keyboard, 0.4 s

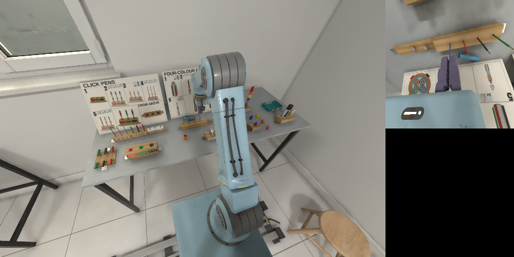R 45 494 598, 3 100 -7, -96 1 -29, 2. Camera 610, 0 73 68, 100 0 0

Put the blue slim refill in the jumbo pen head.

> d28 r45 s46 x2
